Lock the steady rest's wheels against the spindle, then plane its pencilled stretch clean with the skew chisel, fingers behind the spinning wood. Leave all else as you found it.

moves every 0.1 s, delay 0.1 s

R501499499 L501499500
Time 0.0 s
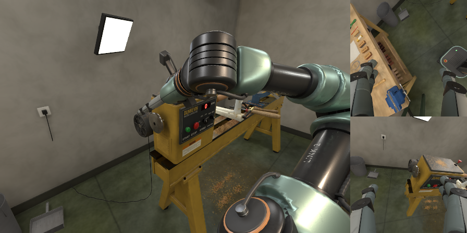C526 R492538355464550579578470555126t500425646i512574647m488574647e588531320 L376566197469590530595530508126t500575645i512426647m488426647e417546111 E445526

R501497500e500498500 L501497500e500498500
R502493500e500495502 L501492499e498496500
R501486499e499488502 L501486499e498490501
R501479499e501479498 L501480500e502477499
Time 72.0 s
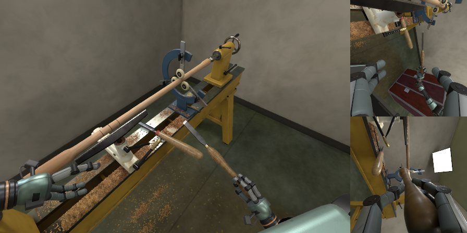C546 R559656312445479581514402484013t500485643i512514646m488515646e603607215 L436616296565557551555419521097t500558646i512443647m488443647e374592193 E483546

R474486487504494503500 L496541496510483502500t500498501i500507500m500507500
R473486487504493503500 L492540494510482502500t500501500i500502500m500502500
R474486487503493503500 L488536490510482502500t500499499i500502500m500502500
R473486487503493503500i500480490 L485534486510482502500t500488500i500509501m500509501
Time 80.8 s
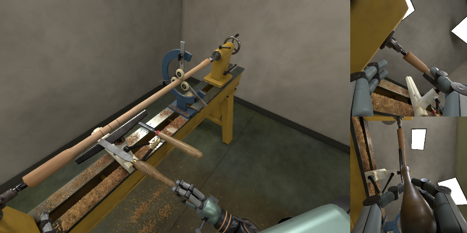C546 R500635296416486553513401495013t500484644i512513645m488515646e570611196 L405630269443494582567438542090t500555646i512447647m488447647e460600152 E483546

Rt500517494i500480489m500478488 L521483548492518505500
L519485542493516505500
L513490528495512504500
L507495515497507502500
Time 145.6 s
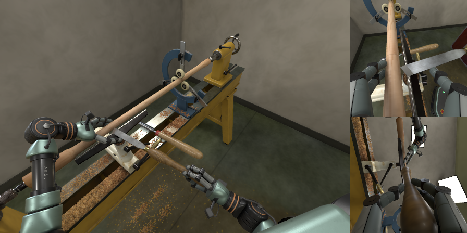C546 R510634309416486553513401495012t500485643i512513644m488515646e587614210 L435630352561562550561505421090t500554645i512447646m488446647e422620252 E483546

hold
R500499500
hold
R500499500
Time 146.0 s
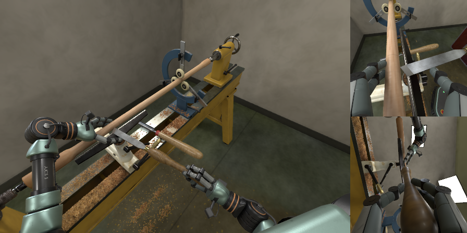C546 R510634309416486553513401495012t500485643i512513644m488515646e587614210 L435630352561562550561505421090t500554645i512447647m488446646e422620252 E483546

L502502499
R500499500 Lm500506501
hold
R500499500
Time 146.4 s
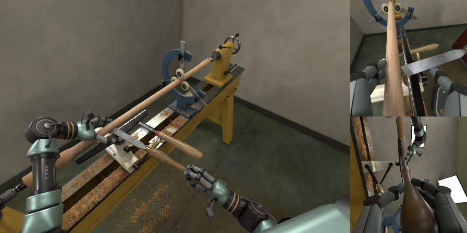C546 R510634310416486553513401495012t500485643i512513644m488515646e588614210 L435630352560562550561505421090t500554645i512447647m488447647e422620252 E483546

R500499500
L502502499m500506500
hold
R500499500
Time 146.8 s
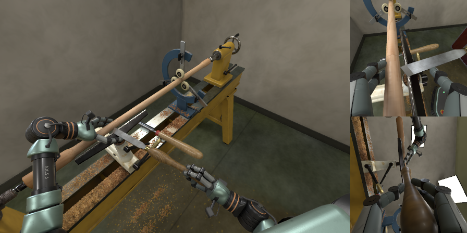C546 R510634310416486553513401495012t500485643i512513644m488515646e588614210 L435630353561562550561505421090t500554645i512447647m488447647e422620252 E483546

hold
hold
R500499500 L502502498i500505500
hold
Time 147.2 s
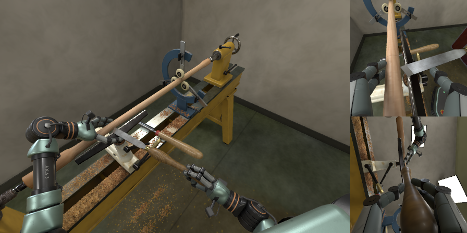C546 R510634310416486553513401495012t500485643i512512644m488515646e588615210 L435630353560562550561505421090t500554645i512447647m488447646e422620252 E483546

R501499500 L502502499
L502502499
hold
Lm500505501
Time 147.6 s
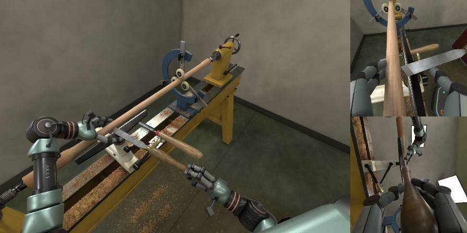C546 R510634310416486553513401495012t500485643i512512644m488515646e589614211 L436630353560562550561505421089t500554645i512447646m488447646e423620252 E483546

hold
L502502498i500504501
R501499500
L503502499
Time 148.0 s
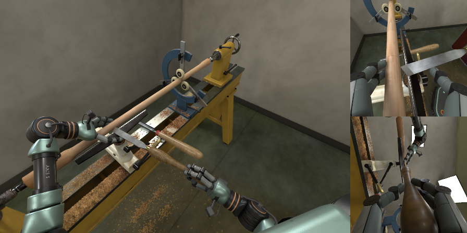C546 R510634310416486553513401495012t500485643i512512644m488515646e589614211 L436630353560562550561505421090t500554645i512447646m488447647e423620252 E483546

hold
Li500505501
hold
L502501498
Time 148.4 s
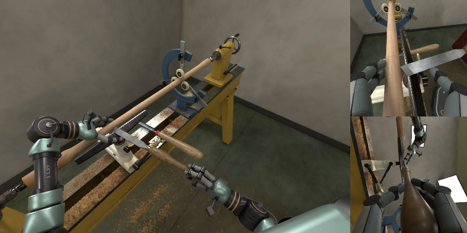C546 R511634310416486553513401495012t500485643i512512644m488515646e589614211 L436630353560562550561505421090t500554645i512446646m488447647e423620252 E483546

hold
R501499500 Li500506501
L502501499
hold
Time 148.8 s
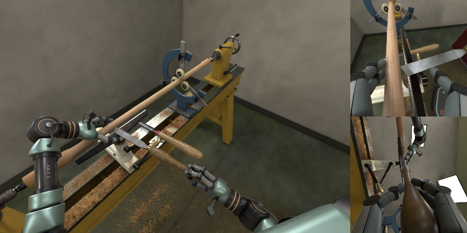C546 R511634310416486553513401495012t500485643i512512644m488515646e589614211 L436630353560562550561505421090t500554645i512447647m488447647e423620252 E483546

hold
L502502498
R501499499
hold
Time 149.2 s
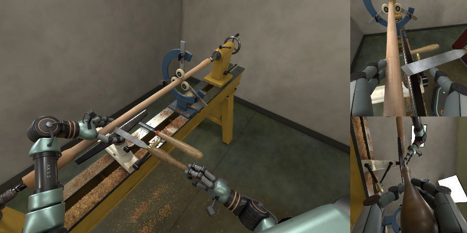C546 R511634311416486553513401495012t500485643i512512644m488515646e589614211 L436630353560562550561505421090t500554645i512447647m488447647e423620253 E483546

R501499500 L502502499
L503502499
hold
hold
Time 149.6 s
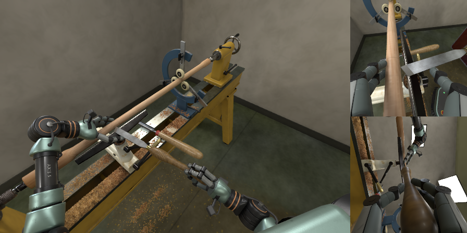C546 R511634311416486553513401495012t500485643i512512644m488515646e590614211 L437630354560562550561505421089t500554645i512447647m488447647e424620253 E483546

hold
R501499500 Li500504500
hold
L502502499
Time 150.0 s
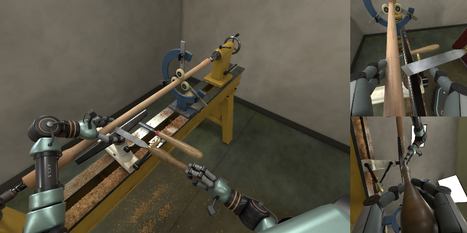C546 R511634311416486553513401495012t500485643i512512644m488515646e590614212 L437630354560562550561505421089t500554645i512448647m488447647e424620253 E483546

hold
L503503499i500503501
R501499499
R502499499
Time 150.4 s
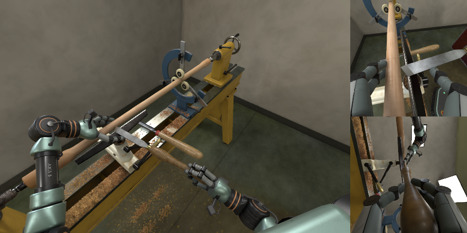C546 R511634311416486553513401495012t500485643i512512644m488515646e590614212 L437630354560562550561505421090t500554645i512447646m488447647e424620253 E483546

R503499499 L502502498
hold
hold
hold
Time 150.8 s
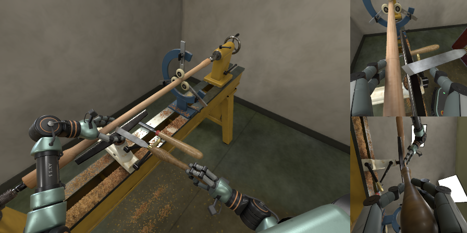C546 R512634311416486553513401495012t500485643i512512644m488515646e591614212 L437630354561562550561505421090t500554645i512447647m488447647e424620253 E483546

R502499501 L504502501
R504499504 L505502503m500506500
R503499504 L505502503
R501499503
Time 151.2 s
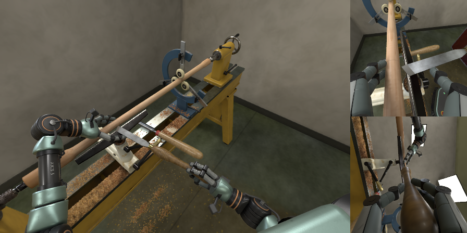C546 R513634312416486553513401495012t500485643i512512644m488516646e592614213 L438630355561562550561505421090t500554645i512447647m488447647e425619254 E483546

R499499501
R499499500
L502501498
hold
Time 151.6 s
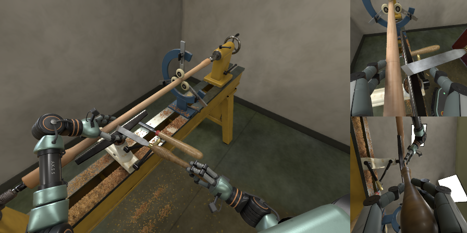C546 R513634313416486553513401495012t500485643i512512644m488515646e592614214 L438630356561562550561505421090t500554645i512447647m488447646e425619255 E483546

R500499500 Lm500505500
Li500505501
R500499500 Lm500505501
R500499500
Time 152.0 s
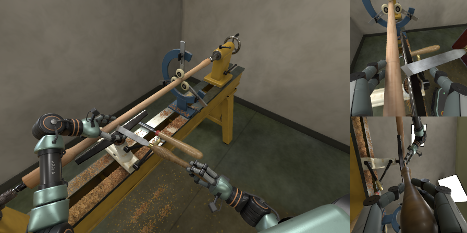C546 R513634313416486553513401495012t500485643i512512644m488515646e592614214 L438630356560562550561505421090t500554645i512447647m488447646e425619255 E483546

L502502499
hold
hold
R500499500
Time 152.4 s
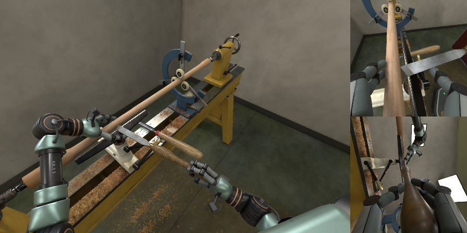C546 R513634313416486553513401495012t500485643i512512644m488515646e592614214 L438630356561562550561505421090t500554645i512447647m488447647e425619255 E483546

Li500506500
R500499500 L502502499
hold
hold
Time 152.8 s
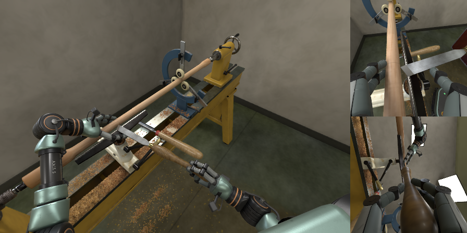C546 R513634313416486553513401495012t500485643i512512644m488516646e593614214 L439630356561562550561505421089t500554645i512448646m488447647e425619255 E483546

R500499500 L502502498
Li500504501
L502503499
R500499500 L502503499
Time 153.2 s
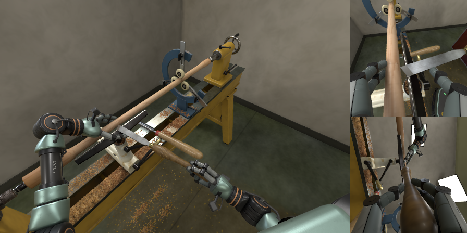C546 R513634314416486553513401495012t500485643i512512644m488516646e593614215 L439629356560562550561505421089t500554645i512448646m488447647e426619255 E483546

Li500504501
hold
R500498500
Lm500506500
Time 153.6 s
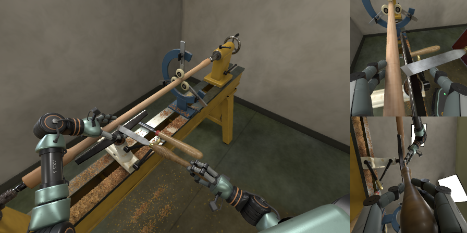C546 R513634314416486553513401495012t500485643i512512644m488516646e593614215 L439630357561562550561505421090t500554645i512447647m488447647e426619255 E483546

L502502499
R500499499
R501499500
hold
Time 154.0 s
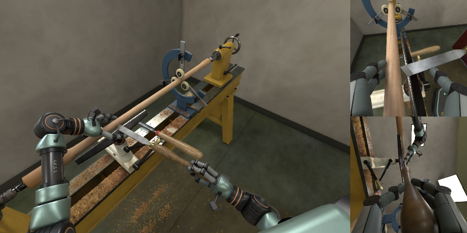C546 R513634314416486553513401495012t500485643i512512644m488516646e593614215 L439630357561562550561505421090t500554645i512447647m488447646e426619256 E483546

hold
L502502498
hold
hold
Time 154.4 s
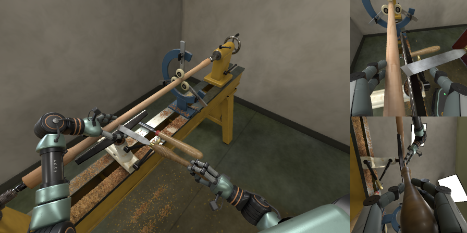C546 R514634314416486553513401495012t500485643i512512644m488516646e594614215 L439630357561562550561505421090t500554645i512447647m488447646e426619256 E483546

R501499499 Li500504501
R501499500 L502502499
Lm500506501
hold
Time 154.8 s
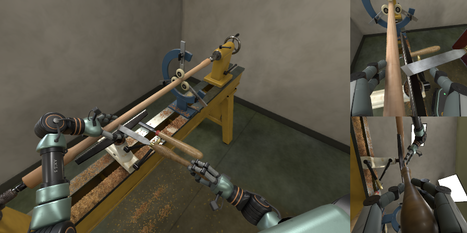C546 R514634314416486553513401495012t500485643i512512644m488516646e594614215 L440630357561562550561505421090t500554645i512447647m488447646e426619256 E483546

Li500504500
L502502498
R501499499
hold
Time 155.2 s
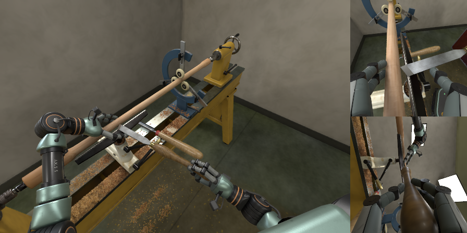C546 R514634314416486553513401495012t500485643i512512644m488516646e594614215 L440630357560562550561505421090t500554645i512447646m488447647e426619256 E483546

L502503499
R500499500
R500499500 Lm500507501
hold
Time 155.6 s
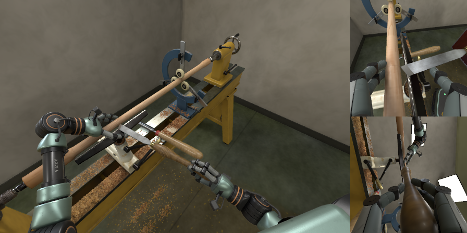C546 R514634314416486553513401495012t500485643i512512644m488516646e594614216 L440630357560562550561505421090t500554645i512447646m488447647e426619256 E483546

R501499500 L502502498
Lm500506500
hold
L502501499
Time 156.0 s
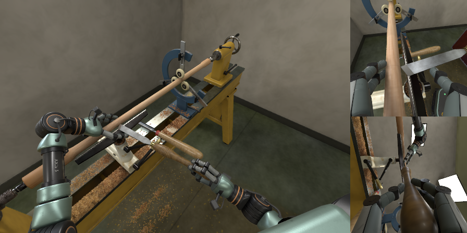C546 R514634315416486553513401495012t500485643i512512644m488516646e595614216 L440630357560562550561505421089t500554645i512447646m488447647e427619256 E483546

Li500503501
R501499499 L502502499
hold
L503501498m500505500
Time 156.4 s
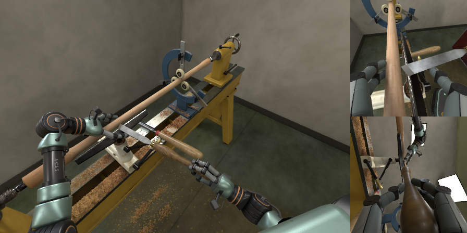C546 R515634315416486553513401495012t500485643i512512644m488516646e595614216 L440630358560562550561505421090t500554645i512446647m488448646e427618256 E483546

R502499499
L503501499i500505501
R502499499 Lm500505501
hold
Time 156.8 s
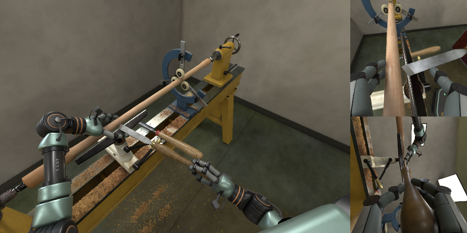C546 R515634315416486553513401495012t500485643i512512644m488516646e595614216 L440630358561562550561505421090t500554645i512446647m488447646e427618256 E483546

hold
hold
R498499500
R497499501 L501502497
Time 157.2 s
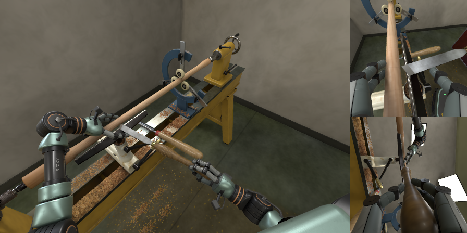C546 R515634315416486553513401495012t500485643i512512644m488516646e596613216 L440630358560562550561505421090t500554645i512446647m488447647e427618257 E483546

Li500506500
R499499500
hold
hold
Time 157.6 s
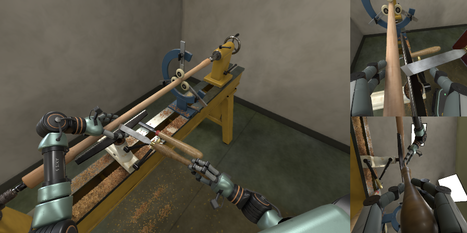C546 R515634315416486553513401495012t500485643i512512644m488516646e594614217 L440630358560562550561505421090t500554645i512447646m488447647e427618257 E483546

hold
L501503498i500504501
hold
hold
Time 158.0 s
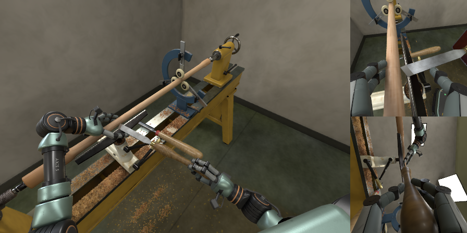C546 R514634315416486553513401495012t500485643i512512644m488516646e594614217 L440630358560562550561505421090t500554645i512447646m488447647e427618257 E483546

hold
hold
Lm500506500
hold
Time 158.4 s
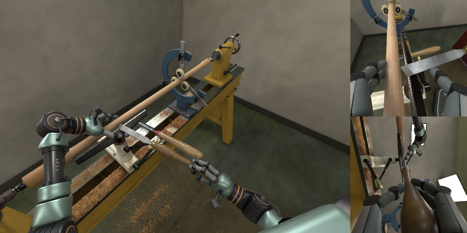C546 R515634315416486553513401495012t500485643i512512644m488516646e594614217 L440630358560562550561505421090t500554645i512447646m488447647e427618257 E483546

hold
hold
Li500504501
hold
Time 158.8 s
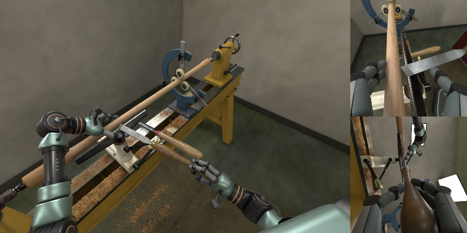C546 R515634315416486553513401495012t500485643i512512644m488516646e594614217 L440630358560562550561505421090t500554645i512447646m488447646e427618257 E483546

hold
hold
R501499498
R502499497
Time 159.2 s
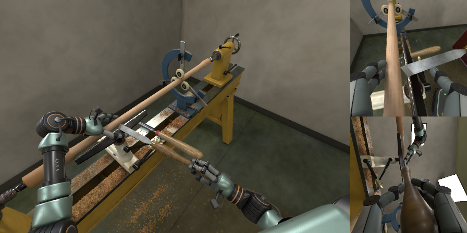C546 R515634315416486553513401495012t500485643i512512644m488516646e594614217 L440630358560562550561505421090t500554645i512447647m488447646e427618257 E483546

R502499497 Li500505501
Lm500505501
hold
hold
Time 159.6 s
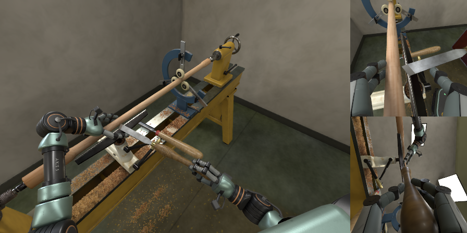C546 R515634315416486553513401495012t500485643i512512644m488516646e596613216 L440630358561562550561505421090t500554645i512447647m488448646e427618256 E483546

hold
hold
hold
hold
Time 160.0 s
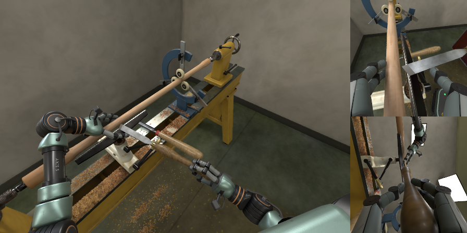C546 R515634315416486553513401495012t500485643i512512644m488516646e596613216 L440630358560562550561505421090t500554645i512447647m488447647e427618256 E483546

hold
hold
hold
hold
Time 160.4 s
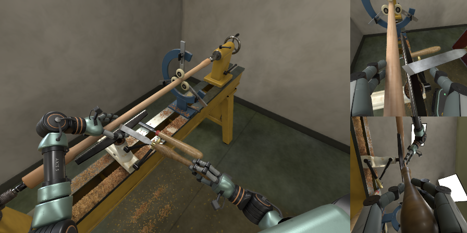C546 R515634315416486553513401495012t500485643i512512644m488516646e596613216 L440630358560562550561505421090t500554645i512447647m488447647e427618256 E483546

Li500506500m500504500
hold
hold
hold
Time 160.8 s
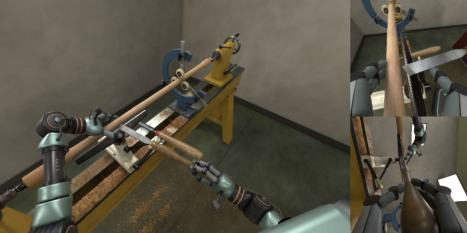C546 R515634315416486553513401495012t500485643i512512644m488516646e595613216 L440630358560562550561505421089t500554645i512448646m488447647e427618256 E483546

hold
Li500504501
hold
Li500503501
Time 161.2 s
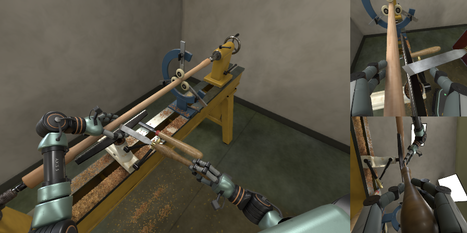C546 R515634315416486553513401495012t500485643i512512644m488516646e595613216 L440629358560562550561505421089t500554645i512448646m488447646e427618257 E483546

hold
Lm500505501
hold
hold
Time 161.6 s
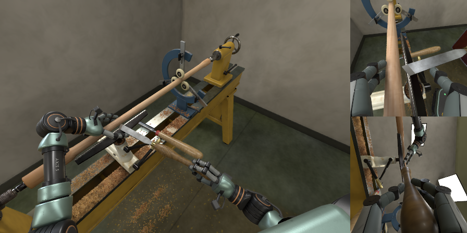C546 R515634315416486553513401495012t500485643i512512644m488516646e595613216 L440630358560562550561505421090t500554645i512447647m488447647e427618256 E483546

hold
hold
hold
hold
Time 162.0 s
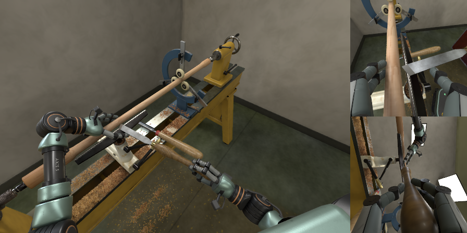C546 R515634315416486553513401495012t500485643i512512644m488516646e595613216 L440630358560562550561505421090t500554645i512447647m488447647e427618256 E483546

hold
hold
hold
Lm500504500
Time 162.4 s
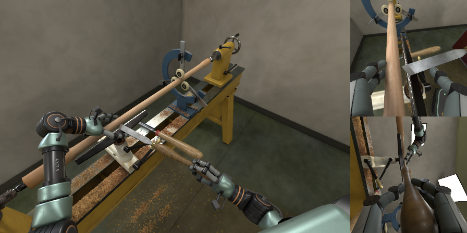C546 R515634315416486553513401495012t500485643i512512644m488516646e595613216 L440630358560562550561505421090t500554645i512447647m488447647e427618256 E483546

hold
hold
hold
hold
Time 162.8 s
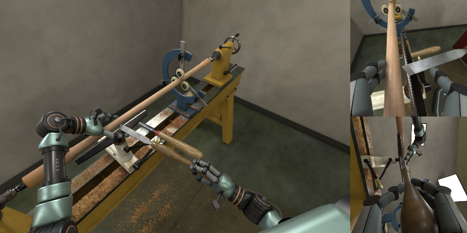C546 R515634315416486553513401495012t500485643i512512644m488516646e595613216 L440630358560562550561505421090t500554645i512447647m488447647e427618256 E483546

hold
hold
hold
hold
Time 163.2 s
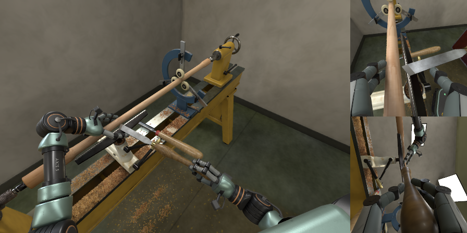C546 R515634315416486553513401495012t500485643i512512644m488516646e595613216 L440630358560562550561505421090t500554645i512447647m488447647e427618256 E483546

hold
Li500505500
hold
hold
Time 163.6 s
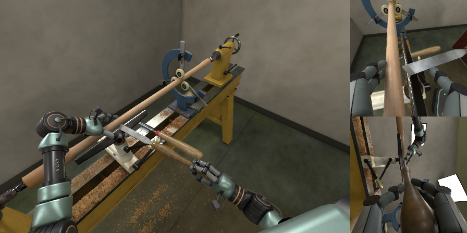C546 R515634315416486553513401495012t500485643i512512644m488516646e595613216 L440630358560562550561505421090t500554645i512447646m488447647e427618256 E483546

hold
R498499501 L502502497
R497499502 L502502495i500504501
hold
